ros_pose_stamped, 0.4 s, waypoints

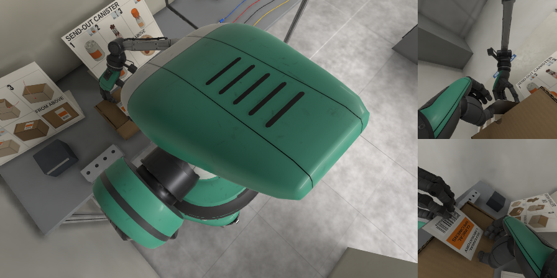R 500 35 1012, -9 2 -100, 3 100 2, 37, tips 16 21 125, 21 73 126, 4 73 125, -13 73 122, -28 75 109. L 383 33 1032, 94 24 -24, -25 0 -97, 14, tips 15 -32 124, 21 -62 125, 4 -62 125, -12 -62 121, -28 -64 110. Base. Camera -105 125 1846, 21 -25 -94, -72 -69 2
right_pose: {position: {x: 0.5002, y: 0.0353, z: 1.0123}, orientation: {x: -0.015, y: -0.999, z: -0.009, w: 0.047}}
right_gripper: {position: 0.0366}
right_thumb: {thumb_x: 0.0156, thumb_y: 0.0213, thumb_z: 0.1246}
right_index: {index_x: 0.0207, index_y: 0.0727, index_z: 0.1256}
right_middle: {middle_x: 0.0037, middle_y: 0.0730, middle_z: 0.1254}
right_ring: {ring_x: -0.0129, ring_y: 0.0733, ring_z: 0.1215}
right_little: {little_x: -0.0277, little_y: 0.0751, little_z: 0.1091}
left_pose: {position: {x: 0.3829, y: 0.0331, z: 1.0318}, orientation: {x: -0.607, y: 0.502, z: -0.365, w: 0.496}}
left_gripper: {position: 0.0145}
left_thumb: {thumb_x: 0.0150, thumb_y: -0.0323, thumb_z: 0.1237}
left_index: {index_x: 0.0208, index_y: -0.0618, index_z: 0.1254}
left_middle: {middle_x: 0.0036, middle_y: -0.0618, middle_z: 0.1250}
left_ring: {ring_x: -0.0125, ring_y: -0.0619, ring_z: 0.1213}
left_little: {little_x: -0.0279, little_y: -0.0638, little_z: 0.1095}
base: {forward: 0.0000, left: 0.0000, turn_left: 0.000}

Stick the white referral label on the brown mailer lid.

right_pose: {position: {x: 0.4999, y: 0.0336, z: 1.0060}, orientation: {x: -0.011, y: -0.999, z: -0.001, w: 0.050}}
right_gripper: {position: 0.0395}
right_thumb: {thumb_x: 0.0147, thumb_y: 0.0216, thumb_z: 0.1248}
right_index: {index_x: 0.0204, index_y: 0.0720, index_z: 0.1256}
right_middle: {middle_x: 0.0038, middle_y: 0.0778, middle_z: 0.1278}
right_ring: {ring_x: -0.0129, ring_y: 0.0732, ring_z: 0.1215}
right_little: {little_x: -0.0277, little_y: 0.0744, little_z: 0.1091}
left_pose: {position: {x: 0.3856, y: 0.0346, z: 1.0305}, orientation: {x: -0.608, y: 0.502, z: -0.365, w: 0.496}}
left_gripper: {position: 0.0148}
left_thumb: {thumb_x: 0.0147, thumb_y: -0.0316, thumb_z: 0.1240}
left_middle: {middle_x: 0.0036, middle_y: -0.0619, middle_z: 0.1250}
left_ring: {ring_x: -0.0124, ring_y: -0.0620, ring_z: 0.1213}
left_little: {little_x: -0.0279, little_y: -0.0640, little_z: 0.1095}
base: {forward: 0.0005, left: -0.0007, turn_left: 0.000}
